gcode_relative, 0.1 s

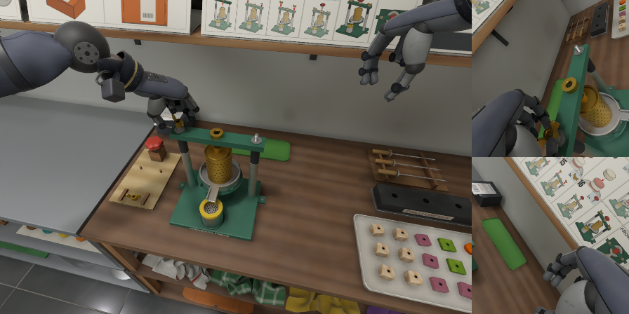R 500 -191 381, 0 0 -100, 94 34 0, 37, tips 15 21 125, 24 73 125, 6 72 125, -10 40 66, -21 39 60. L 523 186 242, 6 -3 -100, -56 82 -6, 5, tips 18 -32 106, 19 -60 108, 6 -45 63, -10 -43 56, -22 -42 51. Base. Camera 129 9 572, 68 8 -73, 11 -99 0

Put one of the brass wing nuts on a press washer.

T1 G91 G1 X0.0 Y0.0 Z0.0 A0.0 B0.0 C0.0 S36.7
T2 G91 G1 X0.0 Y0.2 Z-1.2 A0.0 B0.0 C0.0 S0.0
